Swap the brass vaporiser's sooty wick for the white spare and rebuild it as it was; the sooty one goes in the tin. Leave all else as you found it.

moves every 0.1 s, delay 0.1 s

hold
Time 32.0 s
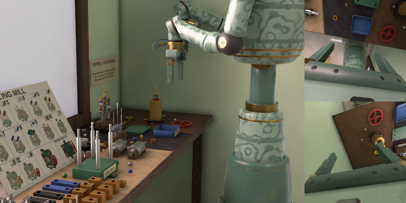C511 R536542785499600500463500407110e605510776 L524564693500600500537500593110e570521640

Le497500497
Le492500493
hold
R500499499
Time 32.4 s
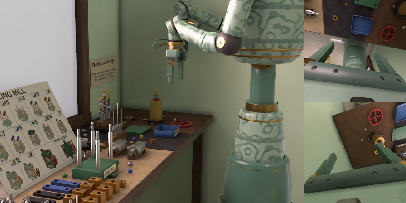C511 R536543785499600500463500407110e605510776 L524564694499600500537500593110e568521638

hold
hold
hold
B501503500
B503511500
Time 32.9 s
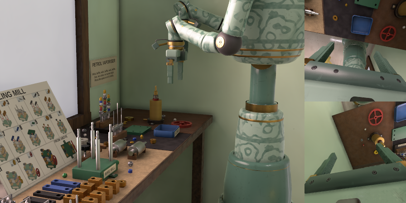C511 R536542785499600500463500407110e605510776 L524564694500600500537500593110e568521638

B506521500
B508531500
L498500496 B510540500
B512548500
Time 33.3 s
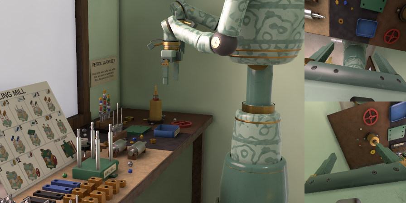C511 R530542776499600500463500407110e600510769 L518564685500600500537500593110e563521631

B514554500
B516558499
B517562499
B517563500
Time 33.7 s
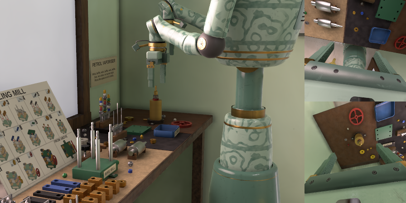C511 R515542756499600500463500407110e586510750 L503564665500600500537500593110e549521612

B516563500
B516561500
B515558500
B514553500
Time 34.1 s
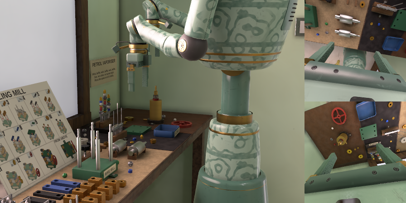C511 R498542733499600500463500407110e569510727 L486564642500600500537500593110e532521589

B512546500
B510538500
B508529500
B505519499
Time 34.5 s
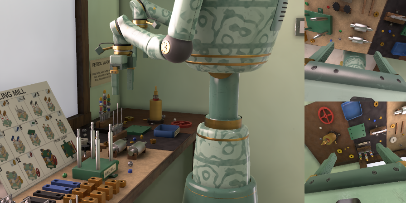C511 R486542717500600500463500407110e557510710 L474564626500600501537500593110e519521572

B503510500
hold
hold
hold
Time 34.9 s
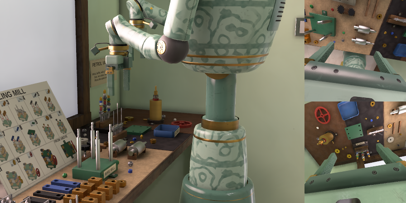C511 R484542714500600500463500407110e553510706 L472564623500600500537500593110e516521568

hold
hold
Le496500497
Le483498487
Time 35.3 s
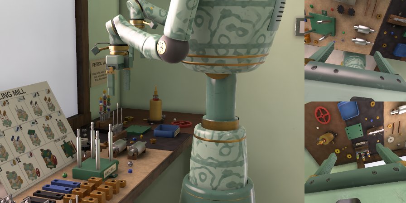C511 R484542714499600500463500407110e553510706 L472564623500600500537500593110e516521568

Le470495479
L499500498e464491477
L498500497e462488479
L499500498500499500500e461484481
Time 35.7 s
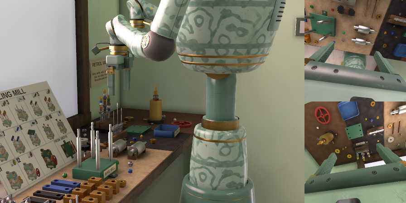C511 R484542715499600500463500407110e553510706 L472564623499600500537500593110e505519561

L499500499e461481484
Le462478488
L499499499e464476491
L499499499500500500500e466475494
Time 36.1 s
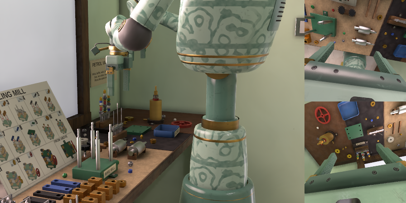C511 R484542715499600500463500407110e553510706 L472564624499600500537500593110e489511554

R500499503502499500460 L498497498e472477496
R498499510505498501460 L498491497e483485496
R495497522510496503460 L499481496
R491494536516494505468 L499469494
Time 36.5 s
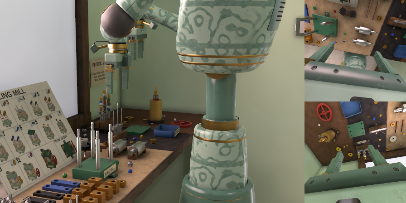C511 R483542718498600506465505406056e553510706 L472561623500600500537500593110e477502551

R487487548523491507500e501498503 L497459492
R483480557528488508500e502498505 L496455491
R480473560531486508500e502498505 L496453491
R478466558533486507500e503497506 L496453490
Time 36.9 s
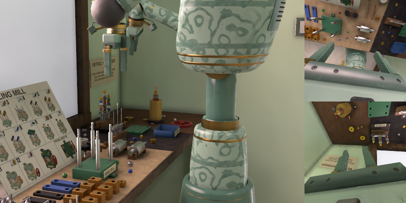C511 R477536739485591538477535409038e553509707 L471544619499600501537500593110e471495548

R477459552534485507500e504496508 L496454490
R476453546534484507500e505496509 L496456491
R475447540534483506500e506494511 L497462493
R474442532535482505500e506492513 L498473495
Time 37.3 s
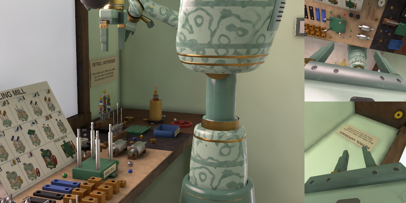C511 R467518761465561571490573432038e554507711 L469524615499600501538500593110e463483545

R474438524536481505500e507491515 L499484497500499499500
R473436514537480504500e508490516
R472435502538479503500e508488517
R473436491539478501500e509486518
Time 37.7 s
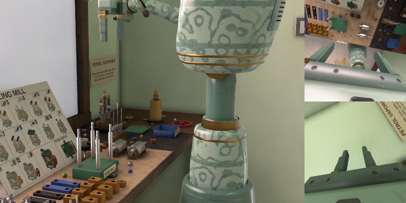C511 R455491770441517579499598478038e557503717 L468519614500600501537499593110e460477544

R474441481540477500500e510486518
R477449471540476498500 L500499500
R480458462539475496500
R483468456538475495500
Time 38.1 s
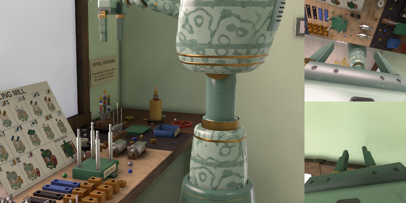C511 R444468761418478553498593536038e560497725 L468519614500600501537499593110e460477544

R487480452538475494500
R492492449538476492500
R497504449538476490500
R503515451537476488500
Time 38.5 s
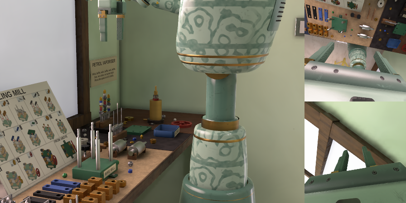C511 R439461740404471506486561578038e562493729 L468519614500600501537499593110e460477544

R509526456537476487500
R515534462537476486500
R521542470536476484500
R527548479535477482500
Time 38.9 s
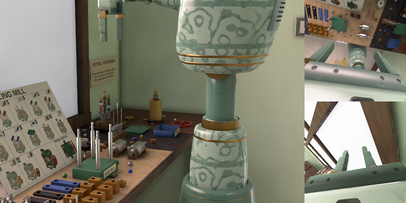C511 R444473722407499464464517592038e565490731 L468519614500600501537499593110e460477544

R534552490535478480500
R540553501535478479500
R545552511533479478500
R548548521532481478500
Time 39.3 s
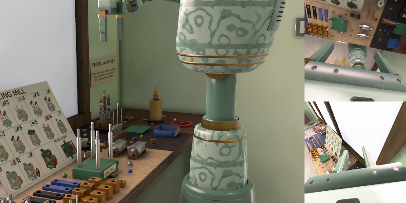C511 R458496720428548449437487577038e569479738 L468519614500600501537499593110e460477544

R550542529530482478500
R552535535528484478500
R552527541527485477500
R552520544526486477500
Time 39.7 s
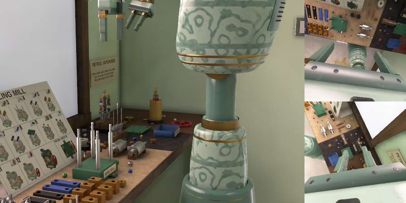C511 R480513733461585465416482551038e573470742 L468519614500600501537499593110e460477544

R549513544524487479500
R544506542521489481500
R536501534517492484500
R524499523511495489500
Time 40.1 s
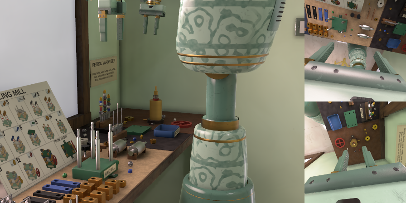C511 R499518751492599492405495531038e575464744 L468519614500600501537499593110e460477544

R513498513506497494500
R506499505503499497500
R502500501
hold
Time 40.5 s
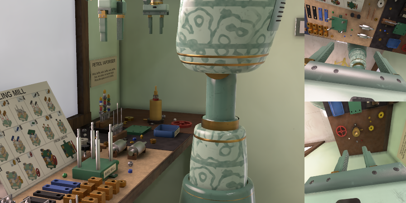C511 R504517756500600500404500527038e576462744 L468519614500600501537499593110e460477544

hold
L501501500
R500504499e500505500 L500504500e495492499
R500510499e500510500 L500509499e491489498
R500515500e500514501 L499515499e491494499
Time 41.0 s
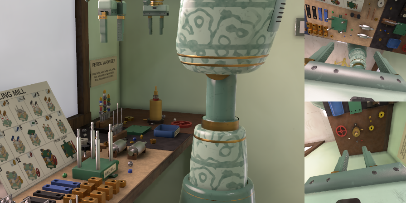C511 R504519756500600500404500527038e576463744 L468520614500600500537500593110e459476544

R500519500e500518501 L500519500e493502500
R500523500e500521500 L500523500e494507500
R501527500e500523500 L500527500e496510500
R501525500e500521500 L500525499e496511501
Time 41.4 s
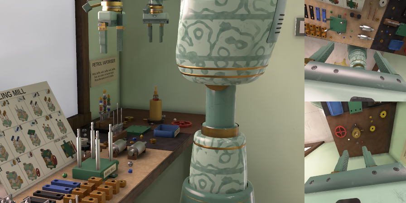C511 R504528756500600500404500527038e576471745 L468530614500600500537500593110e456476543

R500522499e499520501 L500522499500500501500e496513501
R500521500e499520501 L500521500e496514501
R500521500e500520501 L500521500500500500500e497514501
R500519500e500519501 L500519500e497513501
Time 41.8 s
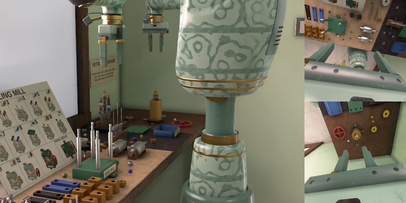C511 R504539756500600500404500527038e576480745 L468540614500600500537500593110e454482543

R500520500e500519501 L500519500e497514501
R501519500e500519501 L500519499e497514501
R501520500e500519501 L500520499e497514501
R500519500e500518501 L500519500e497514501
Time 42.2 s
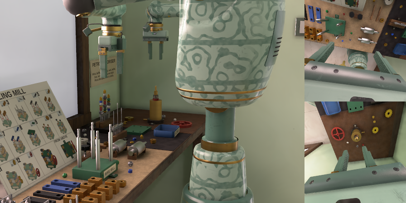C511 R504548756500600500404500527038e576488745 L468549614500600500537500593110e453488544

R500517499e499518501 L500517500e496513502
R500519499e500519501 L501519500e496514502
R501520500e500519501 L501520500e496514502
R501520500e500519501 L500520500e496514502
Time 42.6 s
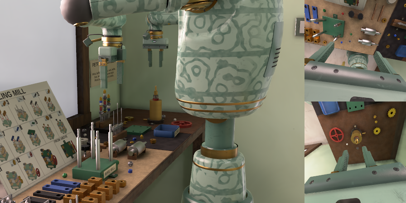C511 R504556756500600500404500527038e576497746 L469558614500600500537500593110e452494544

R500519500e499519501 L500519500e496514501
R500518500e499518502 L500519499e496513502
R500518500e500518502 L500518499e495512502
R500517499e500519502 L500516500e495511502
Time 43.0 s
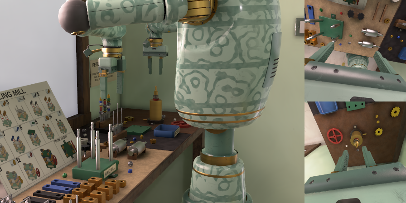C511 R504565756500600500404500527038e576505746 L468566614500600500537500593110e450500545

R500512499e500515502 L500512500e495506502
R501506500e501508501 L500507500e497499502
Le499496502
hold
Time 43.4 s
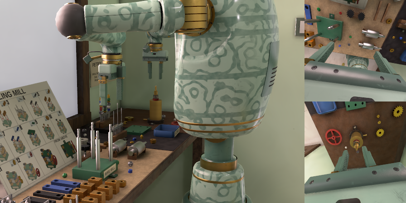C511 R504569756500600500404500528038e576511747 L468571614500600500537500593110e448502546

R501501499
hold
hold
R500498502
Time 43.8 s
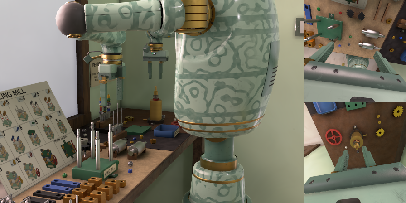C511 R504569756500600500404500527038e576511747 L468571614500600500537500593110e448502546

R501498505
R501506507
R501518508
R500533505
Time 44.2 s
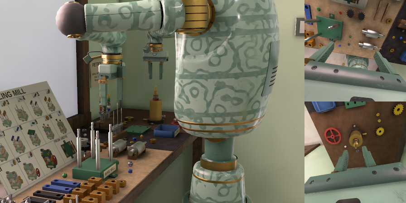C511 R504571759500600500404500527038e576511747 L468571614500600500537500593110e448502546

R500541502
R501535500
R501522499
R500510499
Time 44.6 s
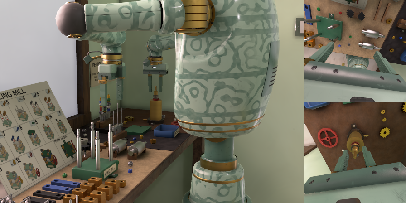C511 R504586760500600500404500527038e574517746 L468571614500600500537500593110e448502546

hold
hold
R501500500500500500462
hold
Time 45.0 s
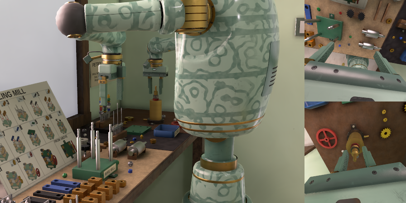C511 R504587760500600500404500527033e574518745 L468571614500600500537500593110e448502546

hold
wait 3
R500496500
R500493500
R500489500
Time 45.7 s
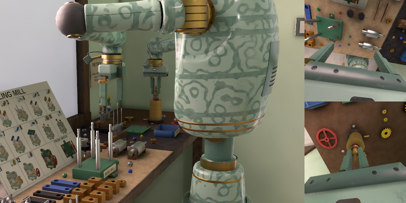C511 R504588760500600500404500527017e574518745 L468571614500600500537500593110e448502546

R500485500
R500487499
R500492500
R500496500
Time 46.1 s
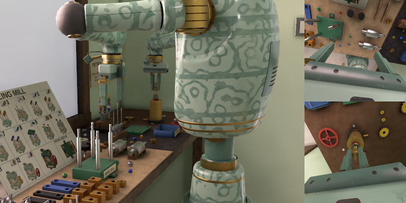C511 R504583760500600500404500527017e574516746 L468571614500600500537500593110e448502546

hold
R500499499 L501499499
hold
R500499500
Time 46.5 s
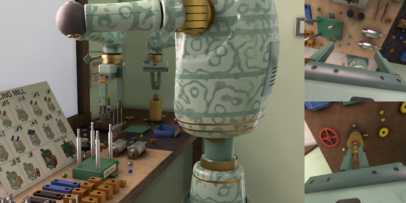C511 R504582760500600500404500527017e574515746 L468571614500600500537500593110e448502546

R501495499
R501491498
R501494493500501500500
R502501487
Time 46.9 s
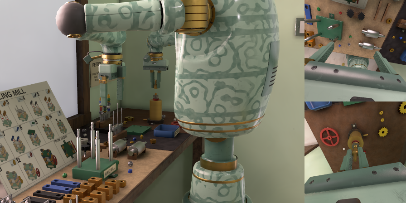C511 R504580759500600500404500528017e575515746 L468571614500600500537500593110e448502546

R504513480500502500500
R506524473500503500500
R506531468500504500500
R506534467500504500500
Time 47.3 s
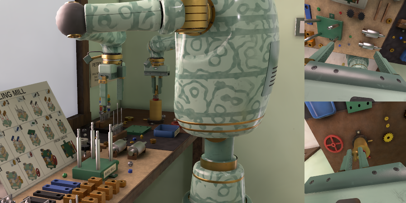C511 R506587749500600500405500531017e576516746 L468571614500600500537500593110e448502546

R506537469500504500500
R505540472500503500500
R504543479500502500500
R503544486500502500500
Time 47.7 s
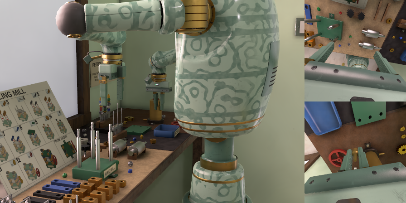C511 R508604736501600500407501536017e576522744 L468571614500600500537500593110e448502546

R503539492
R502531496
R501519499500500501500
R500510500500500501521
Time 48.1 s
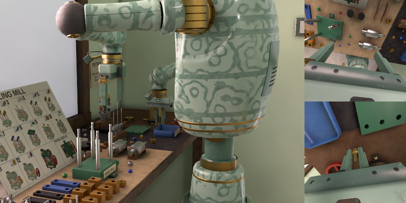C511 R509620734501600500407501537017e573531740 L468571614500600500537500593110e448502546

hold
hold
hold
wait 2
R500492500
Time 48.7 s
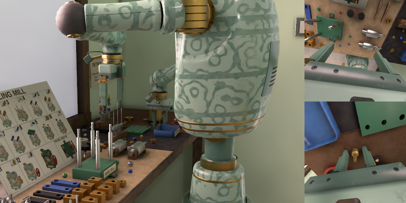C511 R509622734500600500407500537038e573533740 L468571614500600500537500593110e448502546

R500482500500500500504
R500468500
R499457501
R499451507500501500500
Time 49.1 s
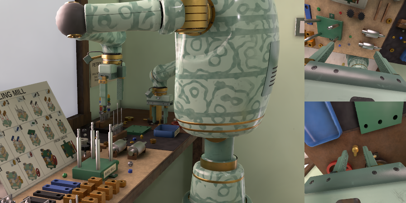C511 R509614734500600500407500537042e574529742 L468571614500600500537500593110e448502546

R497451515500502499500
R495456526500503499500
R494462536500504500500
R493466540500504500500
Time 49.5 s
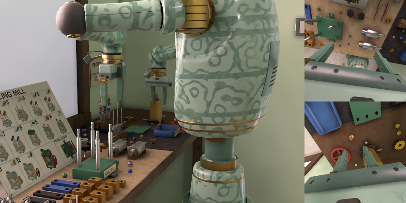C511 R508594740500600501408500540042e577519745 L468571614500600500537500593110e448502546

R493470539500504500500
R495480530500504500500
R497491521500503500500
R498502512
